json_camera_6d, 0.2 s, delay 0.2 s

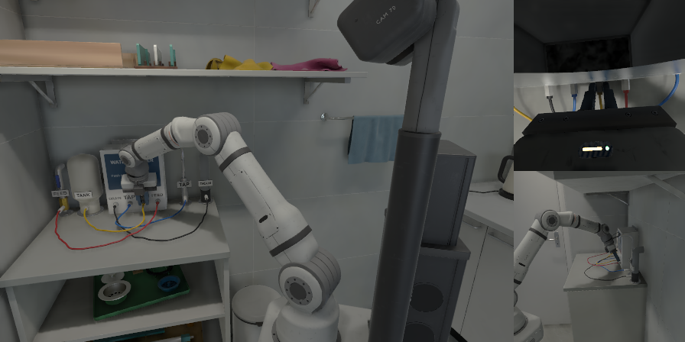R -417 112 1117, -11 74 66, 97 -6 23, 14. Base. Camera 488, 1 -96 -29
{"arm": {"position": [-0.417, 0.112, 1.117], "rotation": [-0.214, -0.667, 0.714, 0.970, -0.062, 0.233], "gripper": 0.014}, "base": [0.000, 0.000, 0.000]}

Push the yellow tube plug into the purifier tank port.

{"arm": {"position": [-0.418, 0.112, 1.117], "rotation": [-0.214, -0.667, 0.714, 0.971, -0.062, 0.233], "gripper": 0.028}, "base": [0.000, 0.000, 0.000]}
